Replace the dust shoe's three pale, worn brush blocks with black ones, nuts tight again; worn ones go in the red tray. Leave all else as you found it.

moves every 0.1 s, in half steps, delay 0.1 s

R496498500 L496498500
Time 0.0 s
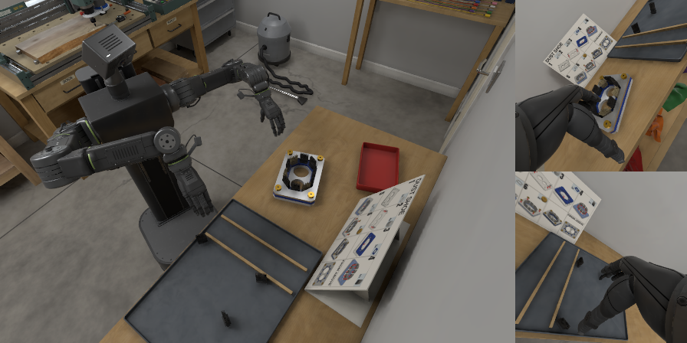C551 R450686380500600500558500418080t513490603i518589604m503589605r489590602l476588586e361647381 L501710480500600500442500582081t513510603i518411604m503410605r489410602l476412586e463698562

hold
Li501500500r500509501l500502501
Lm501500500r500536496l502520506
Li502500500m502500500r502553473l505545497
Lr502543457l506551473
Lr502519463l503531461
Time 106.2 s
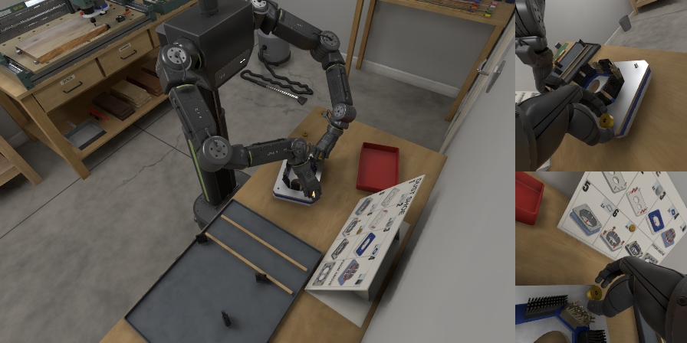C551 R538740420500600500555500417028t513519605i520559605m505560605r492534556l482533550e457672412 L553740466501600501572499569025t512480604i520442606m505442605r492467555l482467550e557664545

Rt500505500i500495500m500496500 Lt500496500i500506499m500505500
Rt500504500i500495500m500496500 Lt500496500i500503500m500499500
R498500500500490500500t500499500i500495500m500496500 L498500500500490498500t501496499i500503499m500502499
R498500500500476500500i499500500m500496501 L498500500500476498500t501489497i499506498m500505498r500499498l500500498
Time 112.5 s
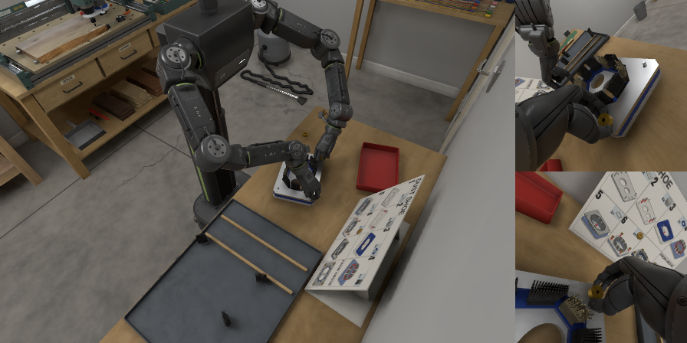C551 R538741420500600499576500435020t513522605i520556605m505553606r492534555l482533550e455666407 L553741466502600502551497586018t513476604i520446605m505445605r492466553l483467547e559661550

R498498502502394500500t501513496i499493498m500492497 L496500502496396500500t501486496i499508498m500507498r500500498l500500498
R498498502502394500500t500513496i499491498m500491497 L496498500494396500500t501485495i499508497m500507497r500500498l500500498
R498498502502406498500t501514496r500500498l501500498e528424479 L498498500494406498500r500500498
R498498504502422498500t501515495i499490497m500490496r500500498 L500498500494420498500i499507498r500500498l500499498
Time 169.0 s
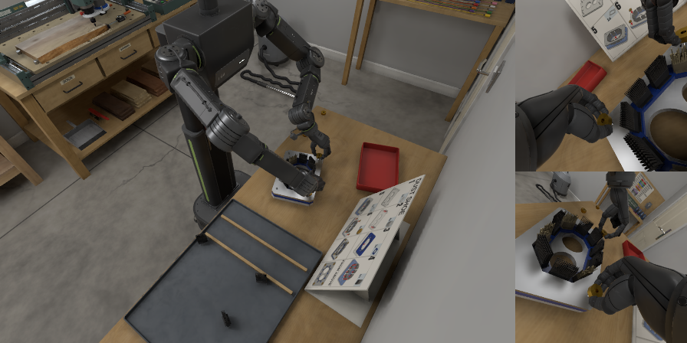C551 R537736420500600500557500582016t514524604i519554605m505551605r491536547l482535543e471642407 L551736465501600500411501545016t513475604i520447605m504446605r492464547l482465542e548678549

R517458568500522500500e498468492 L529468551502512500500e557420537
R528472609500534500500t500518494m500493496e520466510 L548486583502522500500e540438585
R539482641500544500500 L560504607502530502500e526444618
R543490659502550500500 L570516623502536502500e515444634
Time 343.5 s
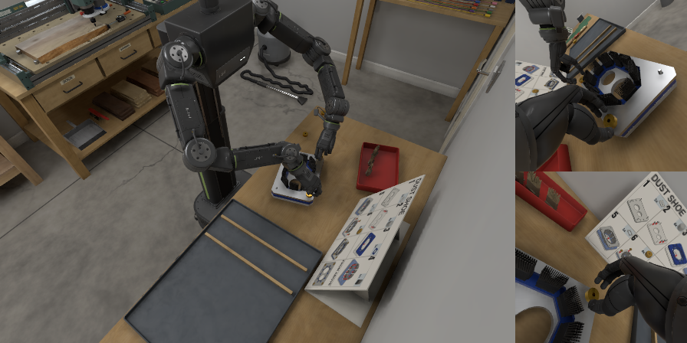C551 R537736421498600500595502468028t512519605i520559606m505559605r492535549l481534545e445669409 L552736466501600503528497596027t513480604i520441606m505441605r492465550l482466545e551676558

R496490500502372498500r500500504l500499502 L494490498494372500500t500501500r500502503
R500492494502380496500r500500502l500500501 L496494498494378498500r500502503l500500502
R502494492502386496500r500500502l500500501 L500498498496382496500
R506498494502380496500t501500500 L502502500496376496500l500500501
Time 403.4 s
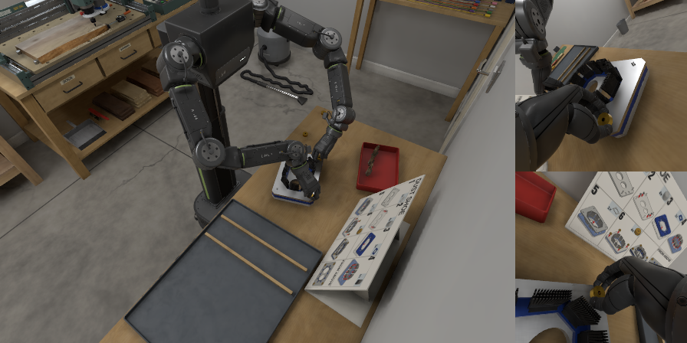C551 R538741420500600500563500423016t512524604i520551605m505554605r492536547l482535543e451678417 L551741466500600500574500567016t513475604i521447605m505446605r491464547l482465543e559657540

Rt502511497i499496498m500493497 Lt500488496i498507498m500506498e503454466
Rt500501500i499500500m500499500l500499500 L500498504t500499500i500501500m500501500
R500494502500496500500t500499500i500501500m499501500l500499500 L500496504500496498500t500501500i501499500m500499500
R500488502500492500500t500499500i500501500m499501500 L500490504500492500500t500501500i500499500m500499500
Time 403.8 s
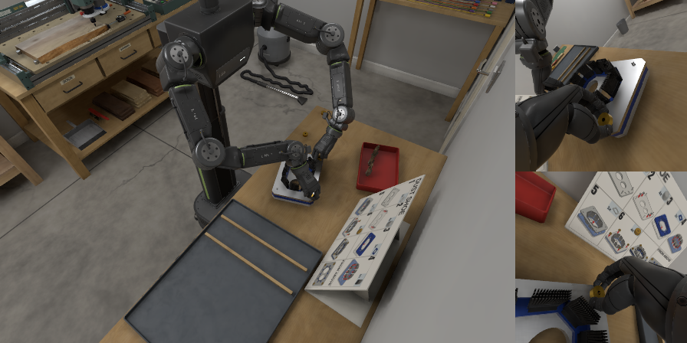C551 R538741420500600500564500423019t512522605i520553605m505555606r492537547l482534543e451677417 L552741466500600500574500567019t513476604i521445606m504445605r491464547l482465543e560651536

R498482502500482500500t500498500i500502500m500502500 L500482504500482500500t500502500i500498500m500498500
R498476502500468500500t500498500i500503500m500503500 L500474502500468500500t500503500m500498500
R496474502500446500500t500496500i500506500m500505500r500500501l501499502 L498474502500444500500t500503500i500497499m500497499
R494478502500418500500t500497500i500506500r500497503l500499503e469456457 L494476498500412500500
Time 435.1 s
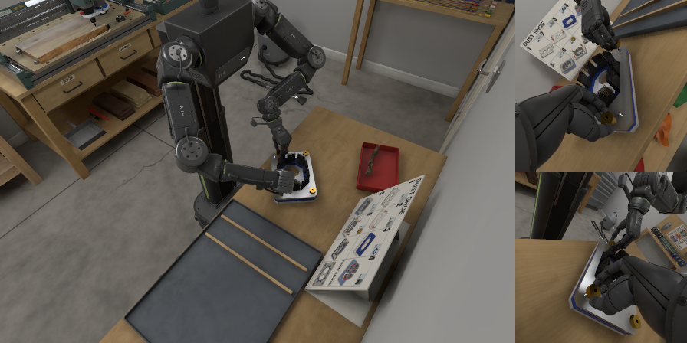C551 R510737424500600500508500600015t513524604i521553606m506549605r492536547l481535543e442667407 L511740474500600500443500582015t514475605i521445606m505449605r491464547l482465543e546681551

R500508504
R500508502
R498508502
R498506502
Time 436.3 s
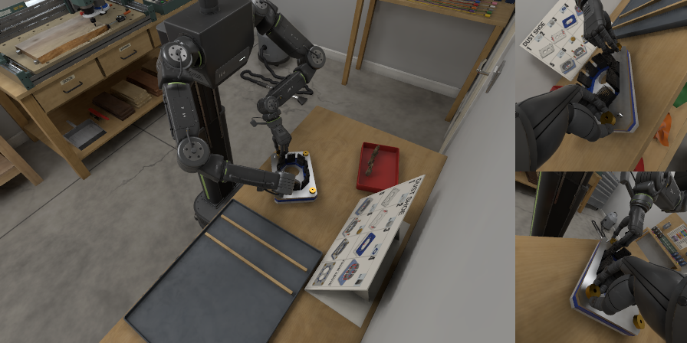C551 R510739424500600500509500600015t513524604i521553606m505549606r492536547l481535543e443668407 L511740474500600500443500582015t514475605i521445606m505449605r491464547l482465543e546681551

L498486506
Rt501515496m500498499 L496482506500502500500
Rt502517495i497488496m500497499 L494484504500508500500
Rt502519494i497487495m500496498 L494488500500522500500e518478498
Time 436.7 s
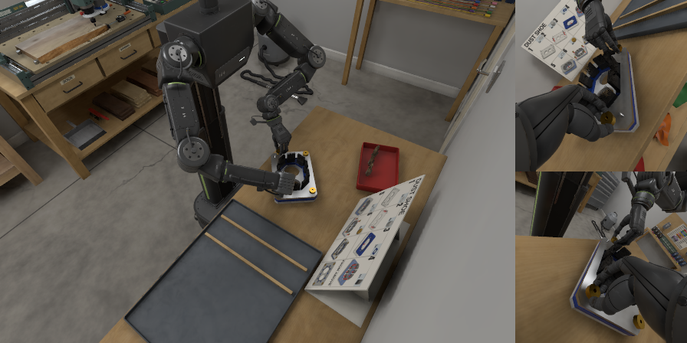C551 R510739424500600500509500600015t513524604i521553606m505549606r492536547l481535543e443668407 L511738475500600500443500582015t514475605i521445606m505449605r491464547l482465543e547681551

Rt502520493 L494492498500538500500
L494494496500552500500
L494496492500562500500
L492496492500566502500
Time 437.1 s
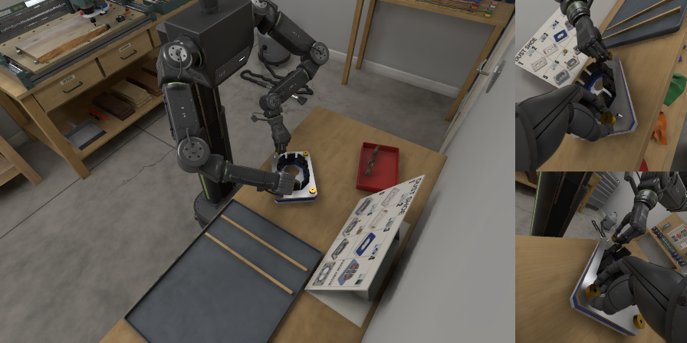C551 R510739424500600500509500600014t513524604i520553606m505549605r492536547l481535543e443668407 L510737474501600500464500593015t515475605i521445606m505449605r491464547l482465543e551676551

L492496490500568502500e534446489
L492496490500570502500e534440481
L492496490500570502500e533434471
L494498490500568502500e529434463
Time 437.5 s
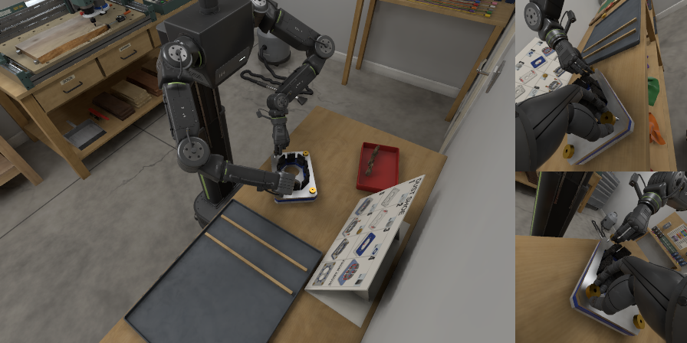C551 R510739424500600500509500600014t513524604i520553606m505549605r492536547l481535543e443668407 L509737472500600501500499600015t515475605i521445606m505449605r491464547l482465543e556667549

L494498492500564502500e525434458
L496498494500554500500e519440458
L496496494498542500500
hold
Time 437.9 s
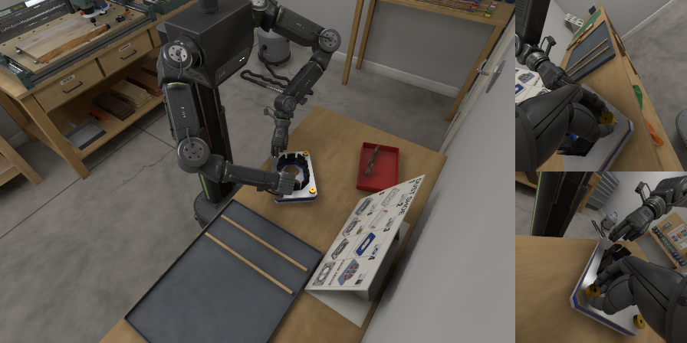C551 R510739424500600500509500600014t513524604i520553606m505549605r492536547l481535543e443668407 L508737471501600500530499595015t515475605i521445606m505450605r491464547l482465543e559659543

hold
hold
L500498502500502500500
hold
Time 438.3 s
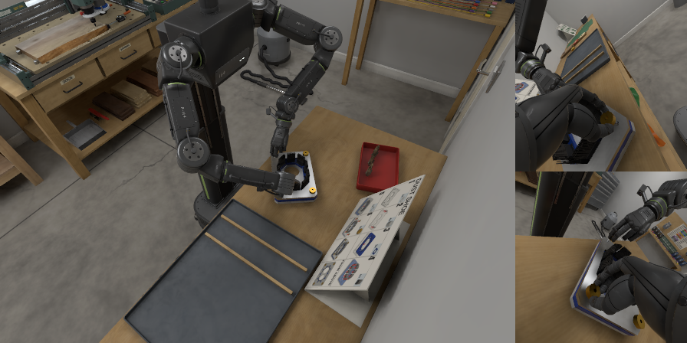C551 R510739424500600500509500600014t513524604i520553606m505549605r492536547l481535543e443668407 L508736470500600500535500594015t515475605i521445606m505450605r491464547l482465543e559657542

hold
Rt501519493i498486495
Le496518514
Le489542534
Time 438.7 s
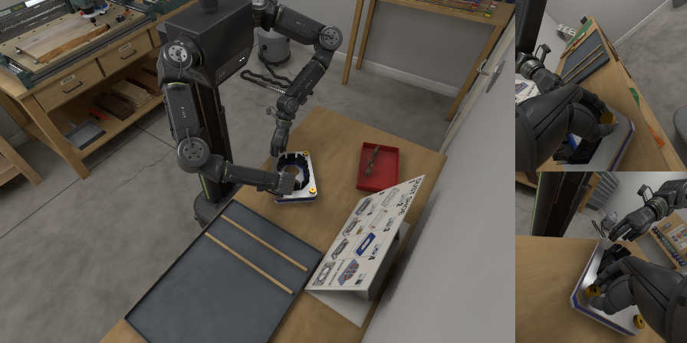C551 R510739424500600500509500600014t513524604i520553606m505549605r492536547l481535543e443668407 L508736470500600500536500593015t515475605i521445606m505450605r491464547l482465543e559657542

Le481564550
L498500504e473576559
Le467580559
Le469564547
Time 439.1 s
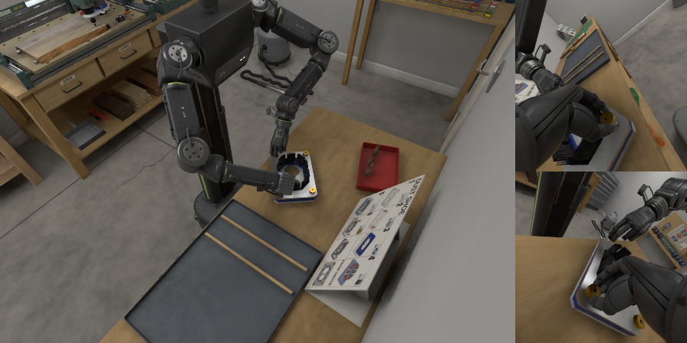C551 R510739424500600500509500600014t513524604i521553606m505549605r492536547l481535543e443668407 L507736470500600500536500593015t515475605i521445606m505450605r491464547l482465543e556667550

L502500504500500500500
hold
hold
hold
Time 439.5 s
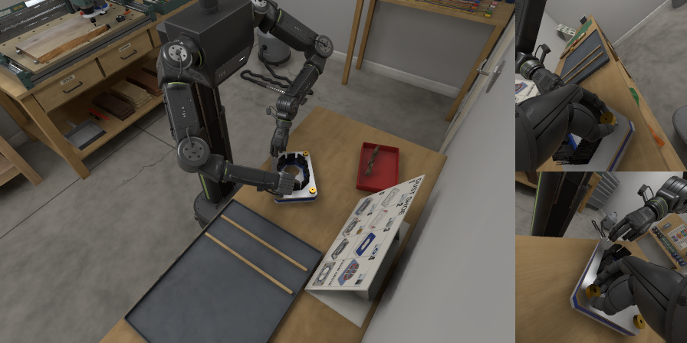C551 R510739424500600500509500600014t512524604i521553606m505549605r492536547l481535543e443668407 L508736470500600500536500593015t515475605i521445606m505450605r491464547l482465543e553672553

R500498504
hold
L498500504
L498502504
L498504506
L498506506
L500506506
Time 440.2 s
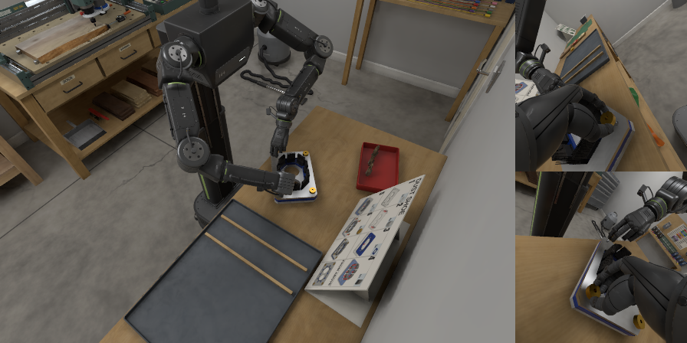C551 R510739424500600500509500600014t512524604i521553606m505549605r492536547l481535543e443668407 L507737470500600500536500593015t515475605i521445606m505450605r491464547l482465543e553672554

L500506504
L500506502
L498506502
L498506502
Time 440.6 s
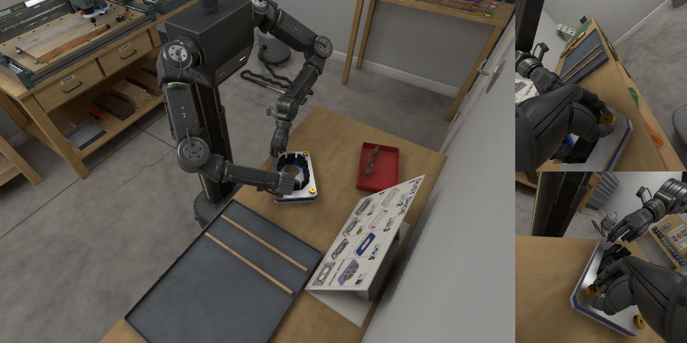C551 R510739424500600500509500600014t512524604i521553606m505549605r492536547l481535543e443668407 L508738471500600500536500593015t515475605i521445606m505450605r491464547l482465543e553673554

L498508504
L500508502
Rt503519494
L500502502t501481493
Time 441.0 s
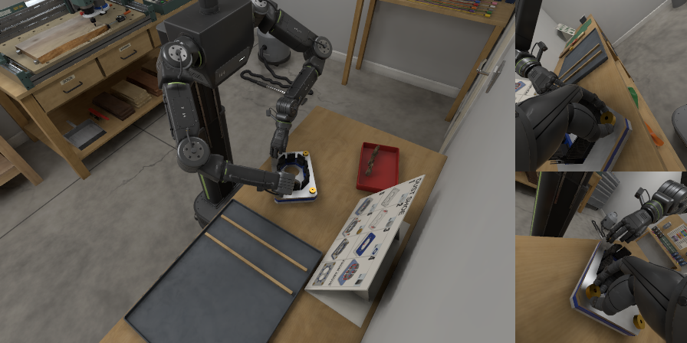C551 R510739424500600500509500600014t512524604i521553606m505549605r492536547l481535543e443668407 L507739471500600500536500593015t515475605i521445606m505450605r491464547l482465543e552673554

hold
hold
hold
hold
R500498502500524500500 L498498502500514500500
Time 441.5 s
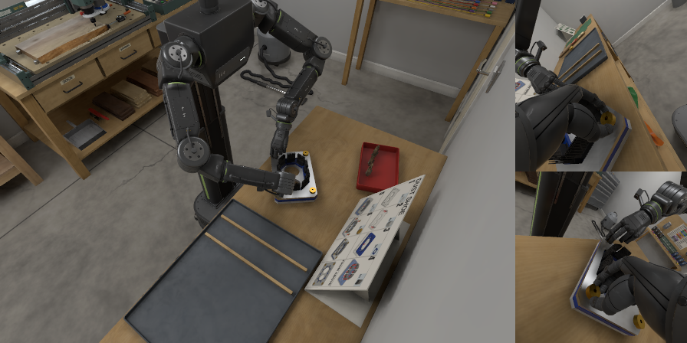C551 R510739424500600500509500600015t512524604i521553606m505549605r492536547l481535543e443668407 L507740471500600500536500593015t514475605i521446606m505450605r491464547l482465543e552674554

R500498500500548500500e462496491 L498498502500528500500
R498500498500568500500 L498498500500540500500
R498500496500578500500 L498498500500544500500
R498500496500580498500 L498498500500546500500
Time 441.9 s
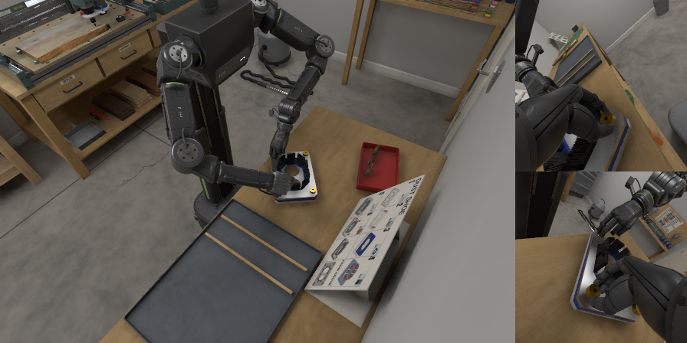C551 R510739423500600500537500593014t512524604i521553606m505549605r492536547l481535543e436667406 L507740471500600500551500586015t514475605i521446606m505450605r491464547l482465543e555668550

R498498496500582498500t504520493e442488489 L498498500500546500500
R498498496500582498500 L498498500500546500500
R498498496500582498500 L498498500500546500500
R496498496500582498500 L498498500500546500500t504481493m500505497
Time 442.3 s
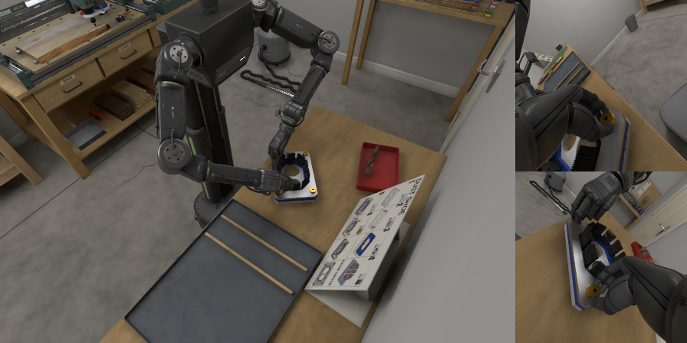C551 R510739423500600499573501569014t512524604i521553606m505549605r492536547l481535543e427665404 L507740470500600500571500571015t513475604i521446606m505449605r491464547l482465543e558661542

R496498496500582498500 L498498500500548500500
R496498498502582498500 L498498500500548500500
R496500498502580500500 L496498500500548500500
R496500500500580500500 L496498500500548500500
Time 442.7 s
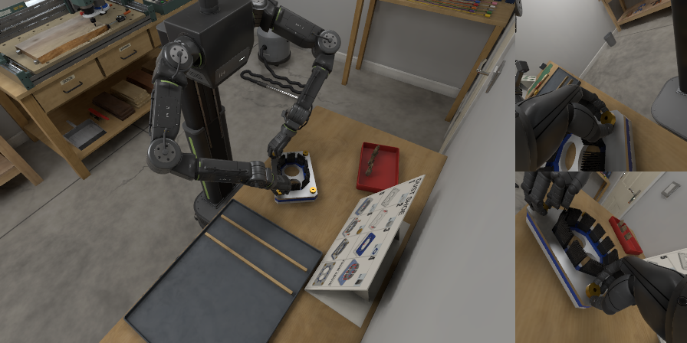C551 R509739422500600500595500532013t513525604i521554606m505548605r492536547l481535543e421664404 L507740470500600500586500551015t515475604i521445606m506450605r491464547l482465543e557659537

R496500500500582500500i497484495m500498500 L496498500500548500500
R496500498500584498500 L496498500500548500500
R494500498498584498500 L496498500500546500500
R494500498498584498500 L496498500500546500500
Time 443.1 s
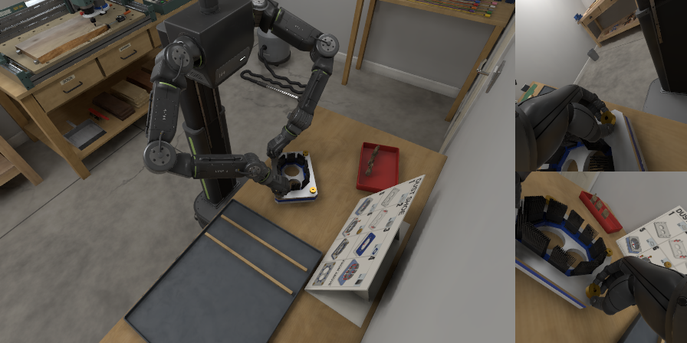C551 R509739422500600501599501490013t512525604i522554606m505548605r492536547l481535543e416671408 L507740470500600500596500528015t515475604i521445606m506450605r491464547l482465543e555661534

R494500498498584500500t505518494i495484494m500498499 L494498502500546500500e485504466
R494500498498584500500 L496498502500546500500t501481493
R494500498498580500500 L496498502500544500500
R494500498498560500500 L496498502500534500500
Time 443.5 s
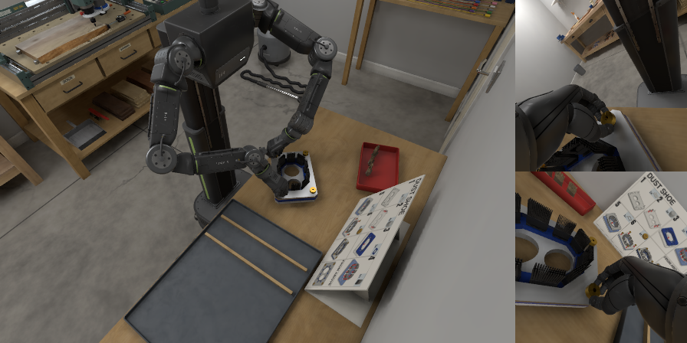C551 R508739422500600501586500449013t514524604i519554606m505546605r492536547l481535543e416679414 L506740470500600500600500504015t515475604i521445606m506450605r491464547l482465543e553662529

Ri499485495m501501500
hold
hold
hold
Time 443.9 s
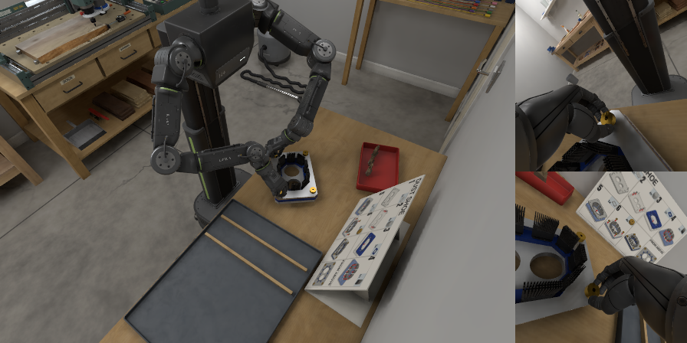C551 R508739422501600500577499436014t515524604i521553606m506547605r492536547l481535543e417682417 L506740470500600500600500495015t514475604i521446606m506450605r491464547l482465543e552663527

hold
Rt501521492i496484494 L500498502
R498500502 L504500504
L510500506t502480493i497514495
R496500504 L516500508
R496500506m500499500 L524498510
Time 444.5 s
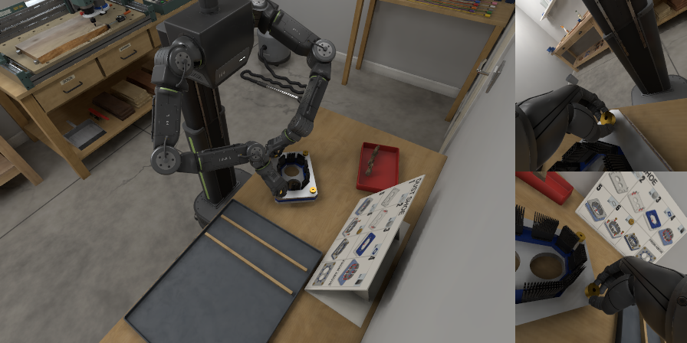C551 R508739422501600500577499436013t514525604i520554606m506548605r492536547l481535543e417682417 L507740470500600500600500495015t514474604i520445606m506449605r491464547l482465543e552663528

R496500510 L530498511
R496500512 L536498513
R496500514e506498498 L540500515m499507497
R496500516 L542500513
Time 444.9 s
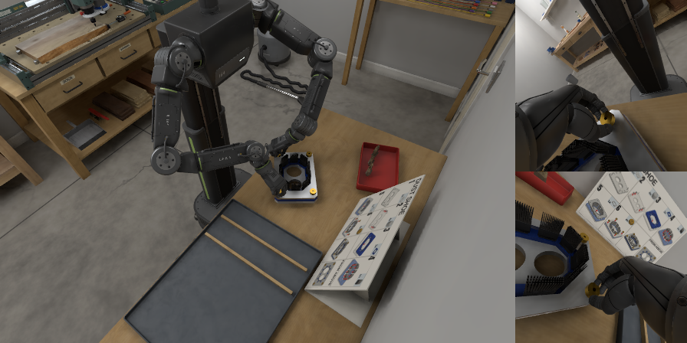C551 R507739423501600500577499436013t515525604i520554606m506547605r492536547l481535543e417683417 L511740471500600500600500495015t513474604i520444606m505448605r491464547l482465543e553662530

R496500516 L542500513
R498500516 L542498511
R498500518 L540498511
R498500516t500520493 L536498509e506492508
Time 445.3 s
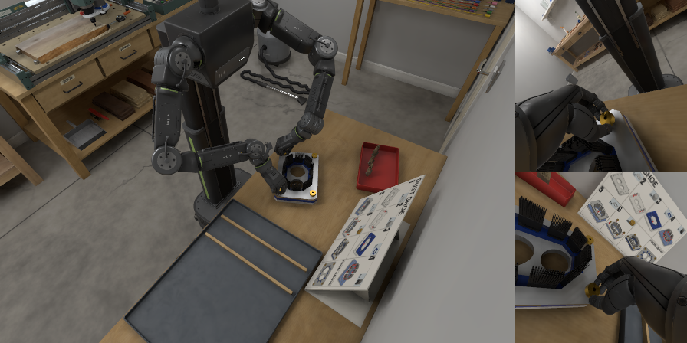C551 R507739425501600500577499436013t515525604i520555606m506547605r492536547l481535543e417683417 L517740473500600500600500495015t513473604i520444606m505448605r491464547l482465543e554662532

R498500514 L532500507e506492506
R498500512i498484495 L524498506t505482494i497516495m500508497
L518498504
Rt500519493i498482494
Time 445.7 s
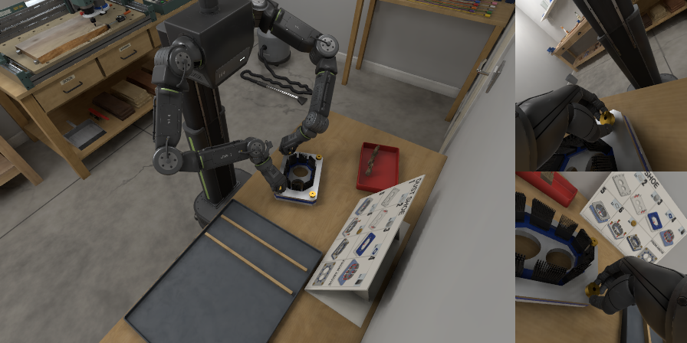C551 R507739427500600500577499436013t514526604i520555606m506548605r492536547l481535543e418684418 L521740473500600500600500495015t514474604i519444606m505449605r491464547l482465543e555661533

hold
hold
hold
hold
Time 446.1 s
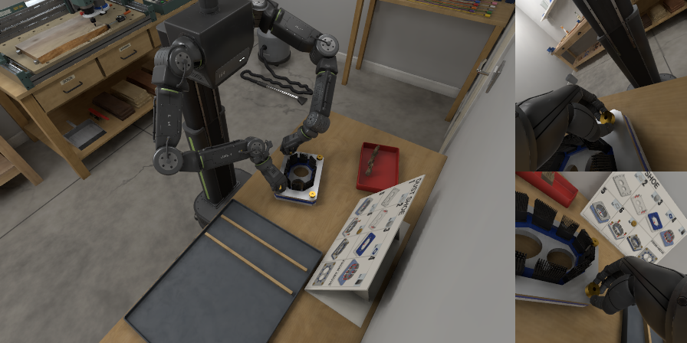C551 R507739427500600500577499436013t513526604i522555606m506548605r492536547l481535543e418684418 L522740473500600500600500495015t515473604i519444606m505449605r491464547l482465543e555661533

Rt501514495i496486495 L502500504t501486496i499513497m500505498
R498500502500498500500t500505499i499495499m500499500 L502498504498498500500t500495499i500504499m500502499
R498494502500494500500t500499500i500501500m500501500 L502492504498494500500t500501500i500499500m500499500
R498486502500486502500t500499500m500502500 L502484502500486500500t500501500m500499500
R498472502500474502500t500498500i500502500m500502500 L502470502500474500500t500502500i499499500m500499500
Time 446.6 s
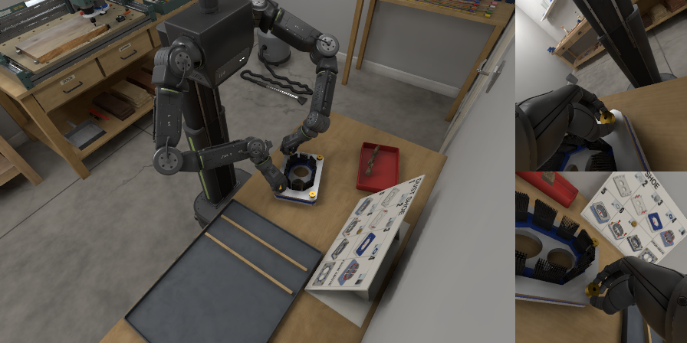C551 R507739427500600500578500437015t513525604i522557607m506549606r492536547l481535543e417683417 L522739474500600500600500496018t514475605i519441606m504447605r491464547l482465543e556661534

R498460504500456500500t500500499i500499500m500500499 L500460502500458500500t501500500i500501500m500501500
R500460504500422500500t500497500i500502500m500503500 L500462506500432500500t500503500i500498500m500498500e527470557
R500470506500390500500t500491500i499507499m500512500r500500501l500500502 L496470506500406500500t500509500i500493499m500491500r500500501l500502502e529466571
R500478504502366500500t500490501m500513500r500498505l501498504 L496480506500390500500t499509500i500494499m501490500r500502505l500501502e527462567
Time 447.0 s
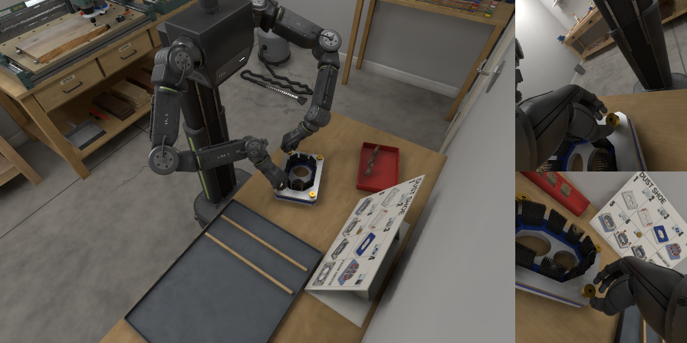C551 R507734427499600500592500460019t512523604i522558607m506552605r492536547l481535543e415675411 L522734474500600500598500521021t515477605i519440606m504446605r491464547l482465543e559656542

R500482502502358500500t500494501i498504499r500499503l501497504 L496484506498384500500t499507500i501497499r500501504l500502505e525456560
R502482498502358498500r500498505l500498504 L494486508498384502500t499503500l500500503e515480562
R504482496502360496500r500499504l500500502 L490488508496386504500t499501500r500500502l500500502e499524574
R508484496504358496500r500499504l500500502 L486490508496386504500l501500501
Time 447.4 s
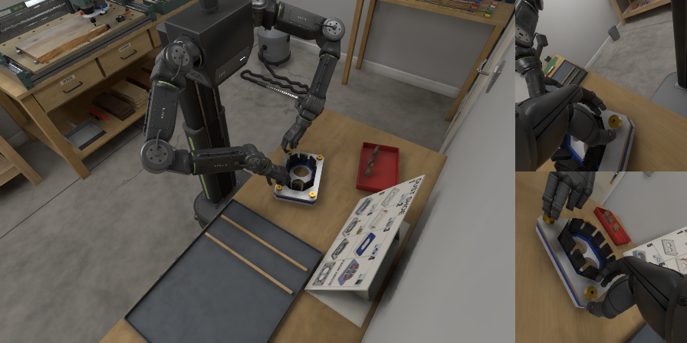C551 R507733428497600499594503533036t512515605i520564605m506563605r492534552l482533548e419662403 L522732475502600502569497573036t514485605i520436605m505437605r491465551l481467547e562653551

R508484502506354496500 L490492506496382502500r500500502l501500501
R508488506506348496500l500500501e606506504 L498492502496402500500l500500501
R508490510506346498500e622504512 L504494500494434500500r500500502l500500501
R506494508506376498500e608502514 L504498500i500501500l500500501
